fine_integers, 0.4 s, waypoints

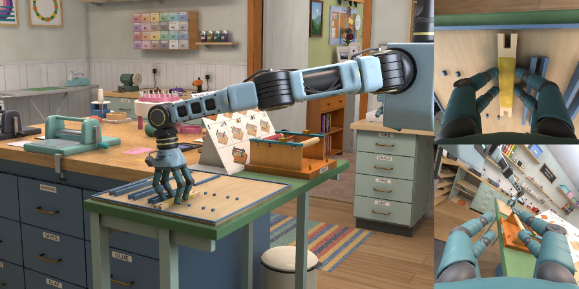R 271 -311 177, 11 99 1, 82 -9 56, 40, tips 18 -28 131, 19 28 131, -19 28 131, -19 -28 131. L 514 526 26, -13 -2 -99, 99 10 -13, 24, tips 19 20 131, 19 -20 132, -19 -21 131, -19 20 132. Base. Camera -472 1548 435, 62 -76 -18, -77 -63 0
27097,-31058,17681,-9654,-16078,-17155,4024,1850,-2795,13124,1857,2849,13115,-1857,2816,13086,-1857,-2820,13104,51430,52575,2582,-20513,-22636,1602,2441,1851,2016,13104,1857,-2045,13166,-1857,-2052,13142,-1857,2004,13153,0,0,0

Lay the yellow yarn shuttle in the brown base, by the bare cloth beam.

27162,-31124,17633,-9786,-16101,-17240,4114,1820,-2796,13126,1857,2904,13055,-1857,2848,13091,-1857,-2812,13110,51377,52600,2233,-20501,-22619,1605,772,1853,1158,12775,1857,-431,12513,-1857,-487,12543,-1857,411,12504,-33,-3,-2
